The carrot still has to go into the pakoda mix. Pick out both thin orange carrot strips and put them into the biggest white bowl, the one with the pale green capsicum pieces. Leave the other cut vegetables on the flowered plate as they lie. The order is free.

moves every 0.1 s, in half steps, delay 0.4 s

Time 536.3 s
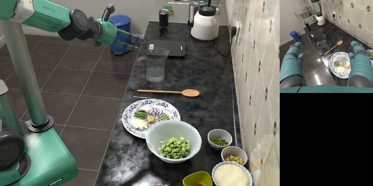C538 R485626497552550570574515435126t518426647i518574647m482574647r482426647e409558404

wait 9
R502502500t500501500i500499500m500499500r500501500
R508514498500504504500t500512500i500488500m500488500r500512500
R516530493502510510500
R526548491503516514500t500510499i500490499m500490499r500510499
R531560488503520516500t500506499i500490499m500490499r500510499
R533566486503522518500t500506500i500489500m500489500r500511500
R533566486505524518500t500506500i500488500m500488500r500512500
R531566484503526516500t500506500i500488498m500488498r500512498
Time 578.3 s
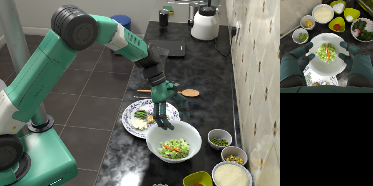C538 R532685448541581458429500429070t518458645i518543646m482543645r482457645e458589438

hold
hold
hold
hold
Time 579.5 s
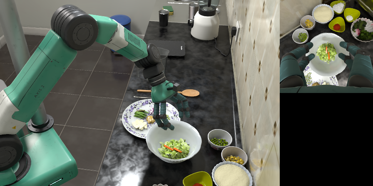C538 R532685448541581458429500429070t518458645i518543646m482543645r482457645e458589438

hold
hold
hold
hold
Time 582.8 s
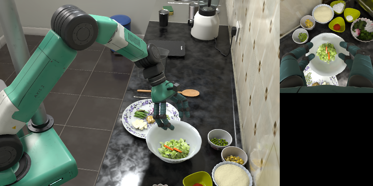C538 R532685448541581458429500429070t518458645i518543646m482543645r482457645e458589438

hold
hold
hold
hold
hold
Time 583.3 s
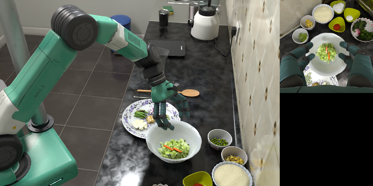C538 R532685448541581458429500429070t518458645i518543646m482543645r482457645e458589438

hold
hold
hold
hold
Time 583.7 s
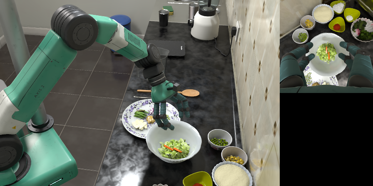C538 R532685448541581458429500429070t518458645i518543646m482543645r482457645e458589438

hold
hold
hold
hold
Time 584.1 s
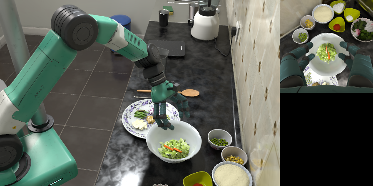C538 R532685448541581458429500429070t518458645i518543646m482543645r482457645e458589438

hold
hold
hold
hold
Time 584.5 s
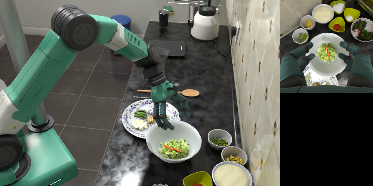C538 R532685448541581458429500429070t518458645i518543646m482543645r482457645e458589438

hold
hold
hold
hold
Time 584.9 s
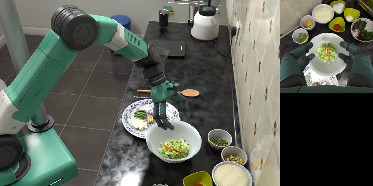C538 R532685448541581458429500429070t518458645i518543646m482543645r482457645e458589438

hold
hold
hold
hold
hold
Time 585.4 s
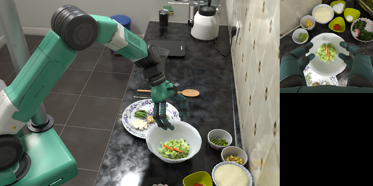C538 R532685448541581458429500429070t518458645i518543646m482543645r482457645e458589438

hold
hold
hold
hold
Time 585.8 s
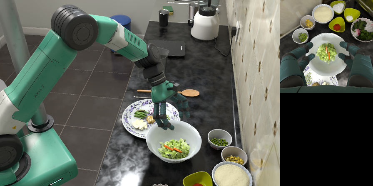C538 R532685448541581458429500429070t518458645i518543646m482543645r482457645e458589438

hold
hold
hold
hold
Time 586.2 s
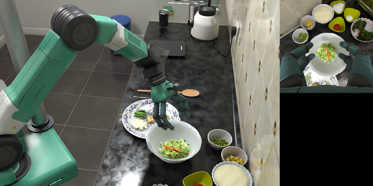C538 R532685448541581458429500429070t518458645i518543646m482543645r482457645e458589438

hold
hold
hold
hold
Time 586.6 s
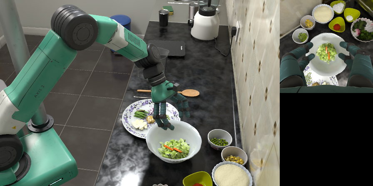C538 R532685448541581458429500429070t518458645i518543646m482543645r482457645e458589438

hold
hold
hold
hold
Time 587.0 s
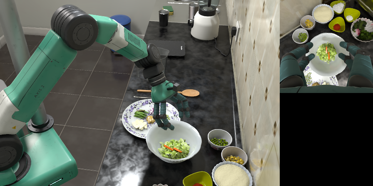C538 R532685448541581458429500429070t518458645i518543646m482543645r482457645e458589438

hold
hold
hold
hold
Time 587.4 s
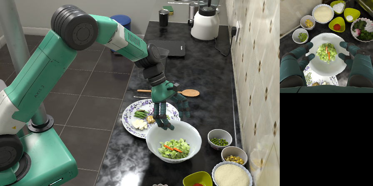C538 R532685448541581458429500429070t518458645i518543646m482543645r482457645e458589438

hold
hold
hold
hold
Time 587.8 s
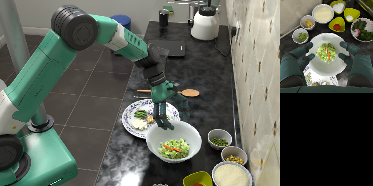C538 R532685448541581458429500429070t518458645i518543646m482543645r482457645e458589438

hold
hold
hold
hold
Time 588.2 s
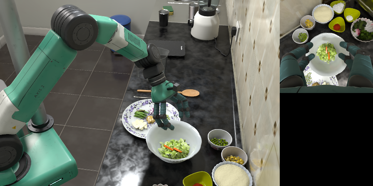C538 R532685448541581458429500429070t518458645i518543646m482543645r482457645e458589438

hold
hold
hold
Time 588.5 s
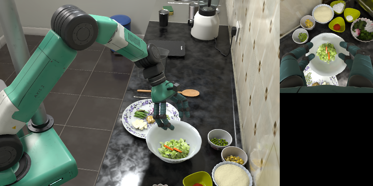C538 R532685448541581458429500429070t518458645i518543646m482543645r482457645e458589438

hold
hold
hold
hold
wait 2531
done
